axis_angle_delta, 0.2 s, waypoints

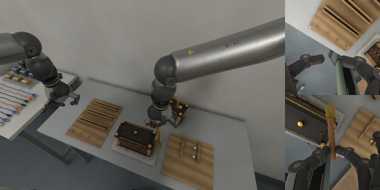R 422 -28 242, 0 1 -100, 29 -96 -1, 5, tips 0 -12 144, 23 78 145, 0 11 146, -23 81 144. L 484 402 252, 0 0 -100, 27 -96 0, 25, tips 0 22 129, 23 -98 133, 0 -21 131, -23 -103 129. Base. Camera 134 9 760, 66 6 -75, 9 -100 0

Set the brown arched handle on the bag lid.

right position: 0.1 1.6 0.0; rotation: 0.00 -0.03 1.00 8.7; gripper: 0.0; thumb: 0.0 1.5 -0.7; index: 0.0 0.0 0.0; middle: 0.0 -2.5 -1.3; ring: 0.0 0.0 0.0
left position: 0.0 0.0 0.0; rotation: 0.90 -0.43 0.08 0.1; gripper: 2.6; thumb: 0.0 0.0 0.0; index: 0.0 -0.4 -0.4; middle: 0.0 0.0 0.0; ring: 0.0 0.0 0.0
base: 0.0 0.0 0.0
